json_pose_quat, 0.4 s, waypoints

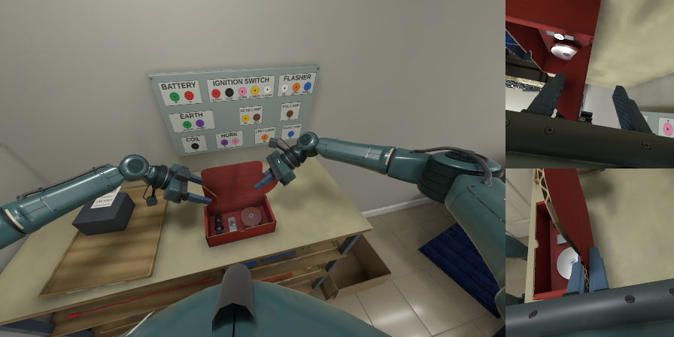R 513 -54 125, -13 75 -64, 99 17 0, 2. L 493 115 125, 12 -76 -64, 99 15 0, 66. Base. Camera 113 -6 554, 75 -6 -66, -7 -100 0
{"right": {"position": [0.513, -0.054, 0.125], "rotation": [0.323, -0.585, -0.692, -0.271], "gripper": 0.002}, "left": {"position": [0.493, 0.115, 0.125], "rotation": [0.322, 0.590, 0.688, -0.275], "gripper": 0.066}, "base": [0.000, 0.000, 0.000]}

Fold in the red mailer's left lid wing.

{"right": {"position": [0.513, -0.053, 0.125], "rotation": [0.323, -0.586, -0.692, -0.272], "gripper": 0.000}, "left": {"position": [0.495, 0.113, 0.125], "rotation": [0.323, 0.587, 0.690, -0.274], "gripper": 0.065}}
